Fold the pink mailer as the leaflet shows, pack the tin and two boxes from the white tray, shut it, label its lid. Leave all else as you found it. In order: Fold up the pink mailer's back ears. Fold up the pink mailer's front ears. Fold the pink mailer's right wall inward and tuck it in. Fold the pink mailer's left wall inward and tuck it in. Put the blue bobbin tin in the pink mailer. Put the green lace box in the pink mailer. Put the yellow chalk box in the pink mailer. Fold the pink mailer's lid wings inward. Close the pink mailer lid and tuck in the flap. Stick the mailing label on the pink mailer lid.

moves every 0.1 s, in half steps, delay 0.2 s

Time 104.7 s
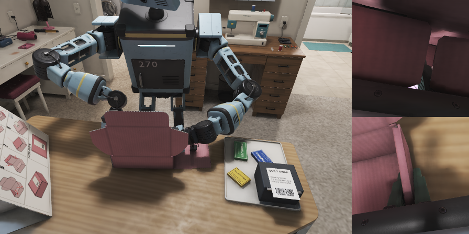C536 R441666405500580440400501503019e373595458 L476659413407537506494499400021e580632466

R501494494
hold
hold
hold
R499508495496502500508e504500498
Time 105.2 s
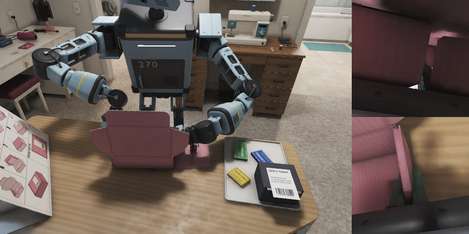C536 R441665405498580440400500503008e373594457 L477659413407536505494499400021e580632466

R499516495
R499522495
R499528495
R499538495496500502508
R499544495
R499546495
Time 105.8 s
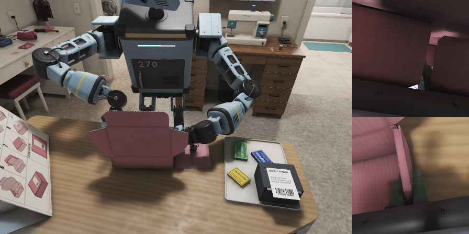C536 R441666405499579439400501503009e373594457 L476659413407536505494499400021e579632466

hold
R499542495
hold
hold
R499544495495502504509
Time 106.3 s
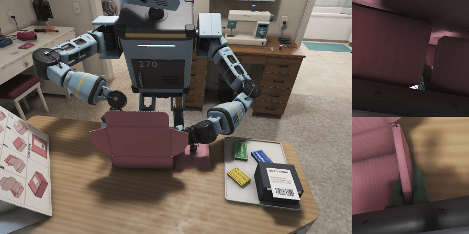C536 R441667405499580440400501503009e373595457 L476659413407536506494499400021e579632466

R497546494
R497548494
R497546494
R495546492
hold
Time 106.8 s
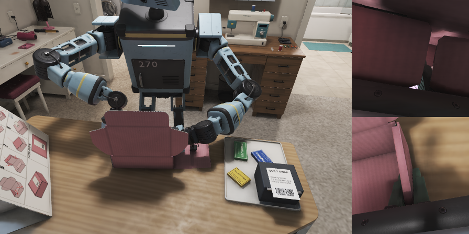C536 R441667406499581441400501503009e374595457 L476659413407537506494499400021e579632466

hold
R497536494492500502490 L497526498501500505493
R497526494 L496524495501498505488
R500518493 L495522492
R500508493 L493520491501498505492
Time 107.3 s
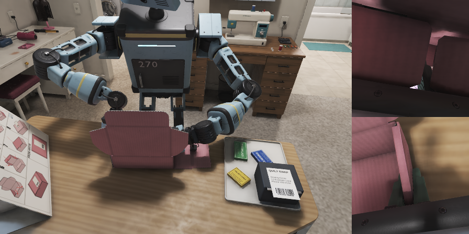C536 R441667406499581441400501503009e374595457 L476659413407537505494500400014e579632466

R500506493 L493516489
L494508490501498503500
R501506494492500502500 L509478493499498490500
L525446496498500476500
L552434498496502460500
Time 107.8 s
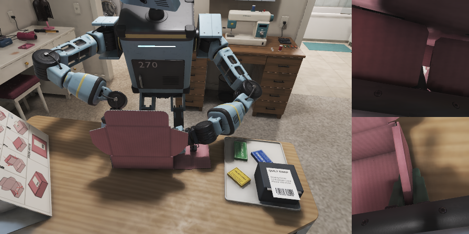C536 R441667405499581441400501503009e373595457 L477660411408538504496500400000e580632466

R497510498 L574446500493506449500e536392482
L583462498484520449500e523404485
L584478496475534453500
L580490494469542458500
L576498496467546462500
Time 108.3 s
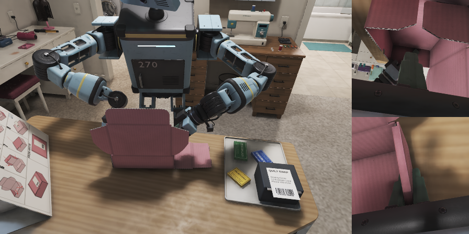C536 R442666405499580439400501503009e374595457 L493645411430571505485492401000e588608461

L575502495467550462500
L573502494468550463500
L569506494470550464500e510470506
L566512495473552468500e510474506
L561520494479556469500
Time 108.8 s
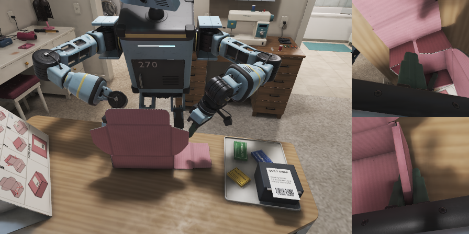C536 R442667405499580440400501503009e374595457 L513644410462592502440477423000e591598461

L559530495483558469500
L552536494488560472500
L550546494493564473500
L549552496496566472500
L544558496497562473500e493506496
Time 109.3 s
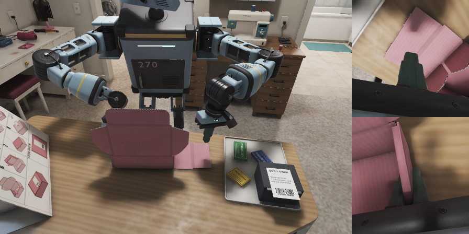C536 R442667405499580440400501503009e374595457 L529651409488599498405488470000e592594462

L533566496502544480500e490512494
L517568498506524490500
L507558500
L501538498
L500520500
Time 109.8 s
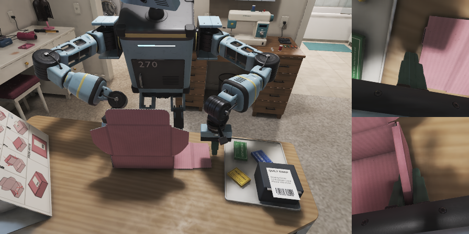C536 R442667405499580440400501503009e374595457 L537667408505600500401505511000e590598461

hold
hold
L487506502500498500500
L476504502498494499500
L476502502482496503500
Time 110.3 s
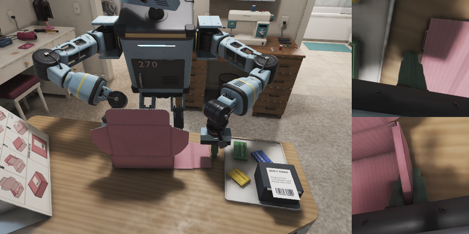C536 R442667405499580440400501503009e374595457 L537670408505600499401505510000e589600461

L486500501465500505500
L490500501455504509500
L489498503458502512500e543502537
L488490505474490524500
L486480504493480540500
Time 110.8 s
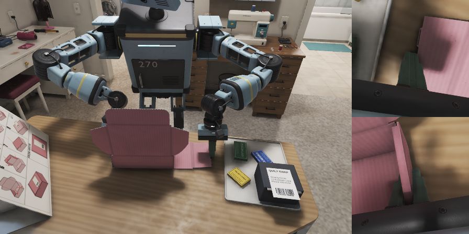C536 R442667405499580440400501503009e374595457 L535669408503596473400505507000e594601465

L484470500500482551500
L483468502500488556500
L478466501498494555500
L474464501497498552500
L472462500500504547500
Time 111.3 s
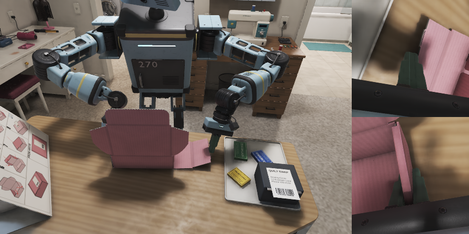C536 R442667405499580440400501502009e373595458 L533663408471589464406467495000e606602476

L469464501503508541500
L464464498505510535500e502504504
L460468497506510529514e495502492
L455476497507512520500
L452486499506514513529
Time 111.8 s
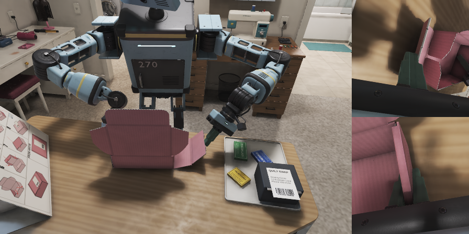C536 R442667405499580440400501503009e373595457 L526653408439573469424435498000e610604483

L444498500508512507500
L440502499506508501527
L438502498
L438504498
L440512495494492499500e475498471
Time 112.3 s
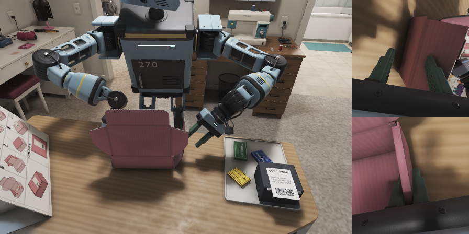C536 R442667405499580440400501503009e374595457 L512650408431569480429429501055e604606476

Re504504498 L441516491485484498505
L445508486479480499500
L445496484479482497507
L454504480480484472500
L469510477479484446500
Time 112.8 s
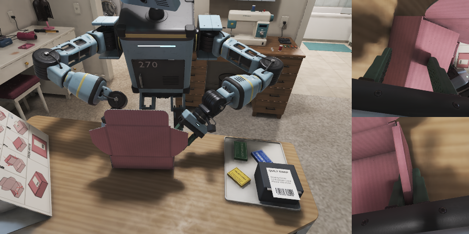C536 R441667405499580440400501503009e374595457 L497652406434566464429430501066e598606469

L484512479484490444500
L493514489493496452496
L499516495498498457500e441470463
L500518496499500455491
L505528496500502444500
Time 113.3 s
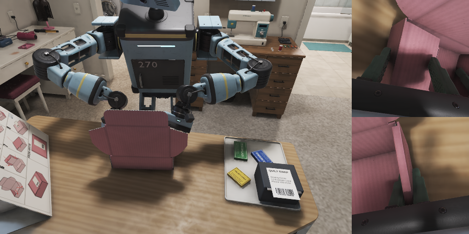C536 R441667405498581441400501505009e374595457 L490655403469581450406465501063e582603456

L509532496501502436492
L520532498501500436500e412480472
L526528499500500449477e434488482
L524528498493500484500e492506498
L513532498487504518490
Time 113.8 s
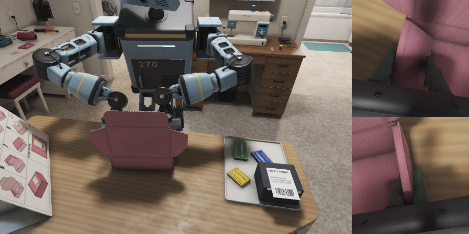C536 R441667405498581442400501504009e374594457 L493660403514585449401517501042e561596447

L511534497486502531490
L512530495487498530490
L512522495493498517490
L511522497497496501490
L511520497500496496491
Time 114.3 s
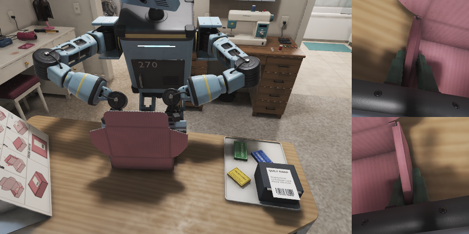C536 R441667405498581442400501504009e374595457 L495661402497579439400499503019e569598450

L511522497503496495491
L511522497501496494492
L508522498502496492493
L506522497504496493494
L504520498503496495495
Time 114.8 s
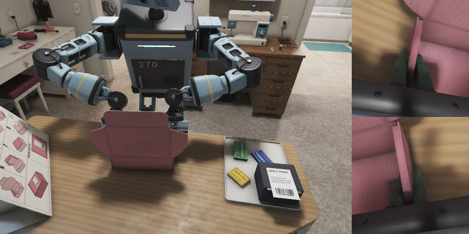C536 R441667405498581442400501504009e374595457 L496662402497578437400497502010e571599451

L504522498503496495497
L504532498
L504544498
L505550499
L505554499505496496509
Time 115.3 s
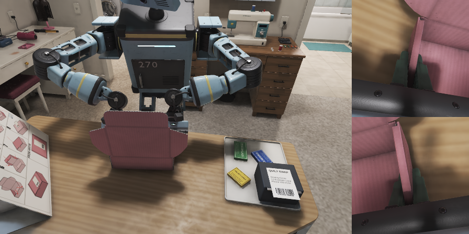C536 R441667405498581442400501504009e374595457 L496662402497578437400499503009e571599451

L505556499504494498497e485520498
L506538494501496498500
L506544494
L506550494499496497509
L506552494
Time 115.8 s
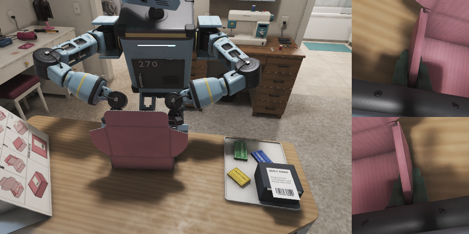C536 R441667405498581442400501504009e374594457 L496666402497579439400499503009e570601451

hold
hold
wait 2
L505532491493496496510
L505516491493496496516
L503500490
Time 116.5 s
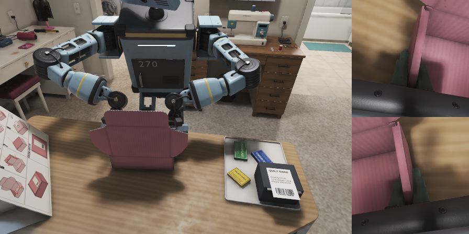C536 R441667405498581442400501504009e374594457 L496667403497581441400499503010e570601451

L501482494494496499500
L500446512507496500500e504464498
L504416533522498499511e513440501
L516414540526498499500e519442507
L530430536526496499523e530454513
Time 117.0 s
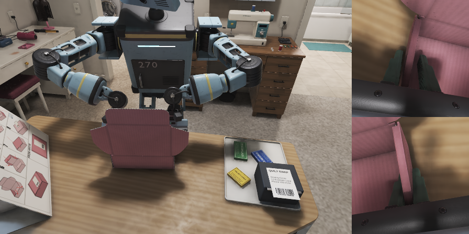C536 R442667405499580440400501503009e374594457 L496658405499583445400499501032e570598450

L551452528523494500500e542470520
L569470520518492501530e559482530
R502510501 L581480515515490502500e567490537
R508510507 L588482512513490501517e566492541
R513510510 L592486510512490500500e564492545
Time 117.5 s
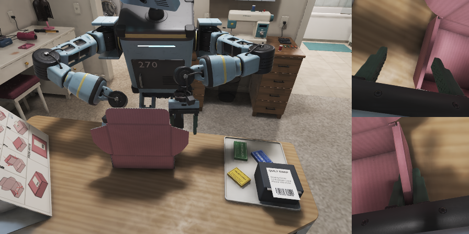C536 R442667405499580440400501503009e374594457 L508644413501592462400499497080e580587455

R512510512 L594490506510490499500e559494546
R507510509 L599498501509488501500e562500553
L603500495506488501500
L608502494504488500500
L611500493504488500500
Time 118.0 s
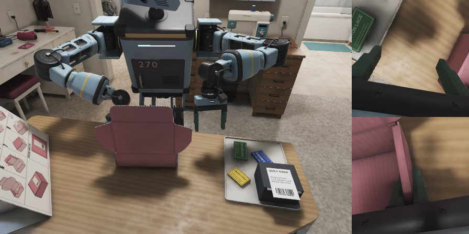C536 R445666407499580439400501503009e376595456 L534641414503596471401499486091e598585467

L612502494504488500500
L612504494504488500500
L614506495504488500500e534504553
L610514495504488500500e526500546
L579536496503490499500
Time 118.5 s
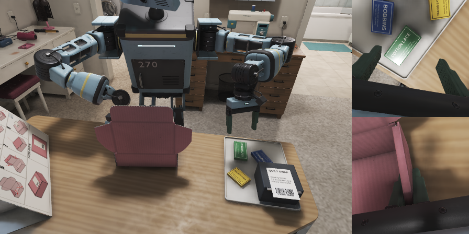C536 R445666407499580440400501503009e376595456 L565641412506597475403500476091e611588483

L543556498
L516546500
L503516499
hold
hold
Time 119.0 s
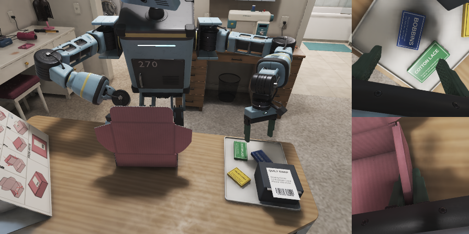C536 R445667407499580440400501503009e376595456 L579650412507597477404500470091e615590490

L510530478500498500485
L520558458500498500477
L520566458
L515558467
L510550478
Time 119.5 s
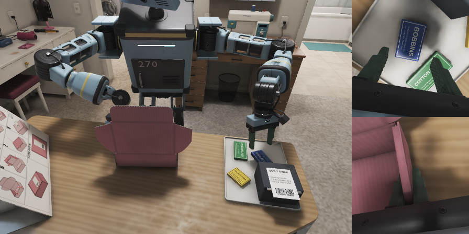C536 R445667407499580440400501503009e376595456 L582657406507597477405500469068e614592487

L507542488
L504526493
hold
hold
L500500500500500500484
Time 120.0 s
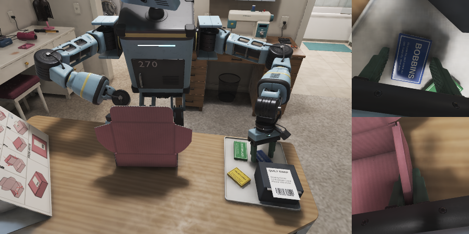C536 R445666407499580440400501503009e376595456 L584668402507597477405500470068e611597483

L500500500
hold
hold
L498500499500500500484
hold
L498498499
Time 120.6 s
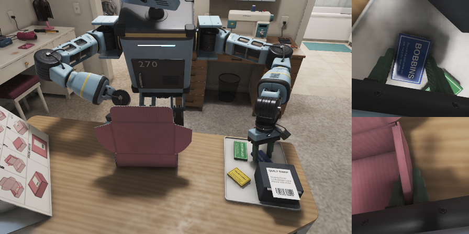C536 R445666407499580440400501503009e376595456 L584668402507597477405500470052e611597483

L500480500e501486498
L501458498
L501448498
L500452500
L500472500
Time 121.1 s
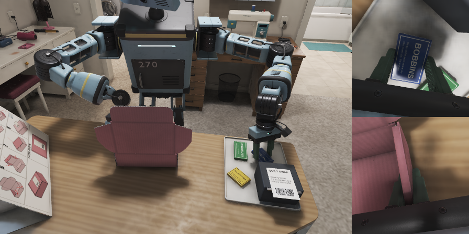C536 R445667407499580440400501503009e376595456 L584663402507597477405500470049e611594483

L500490500
hold
hold
L498458499
L488420500
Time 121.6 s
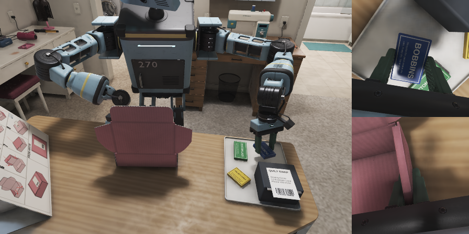C536 R445666407499580440400501503009e376595456 L584656402507597477405500470049e612592484

L459422506500504500500
L427454513500508500500e489476484
L405478516500512500500
L392492518502514501500
L388500520503512499500
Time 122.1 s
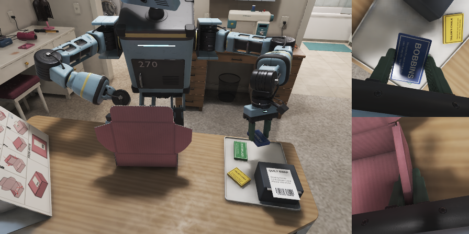C536 R445666407499580440400501503009e376595456 L573641404507597476404500473049e611588483

L387498519500512500500
L386500521500514500500e458490452
L387500519500514500500e452490448
L388498517500512500500e445492447
L386498516502512501500e438490447
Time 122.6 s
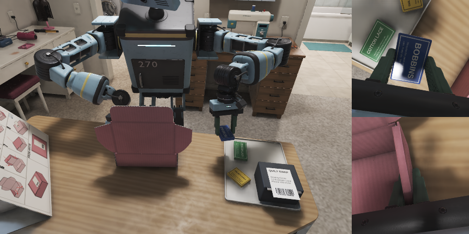C536 R445666407499580440400501503009e376595456 L542641410504597476401501486049e602586472

L386500512499512502500
L386506505500510500500
L385510498500510500500
L386510493500510500500e407502452
L393514493499508502500e409502461
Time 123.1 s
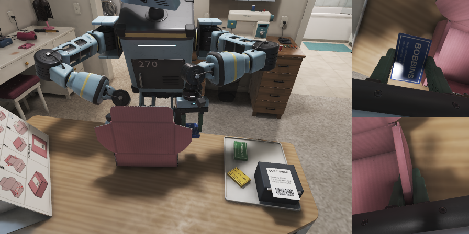C536 R445666407499580440400501503009e376595456 L511641413501597476400501496049e584585457

L402520493499506502500e414508468
L430544493e436524479
L458570496500504500500e460538488
L480590498e480548495
L494594499e485548498
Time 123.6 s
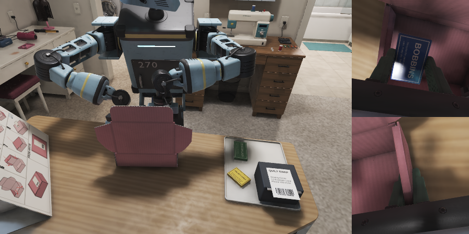C536 R445666407499580440400501503009e376595456 L486649412500597476400500502049e561587447

L499574502
L500546500497500501510
L500522500
L500508500500500500511
hold
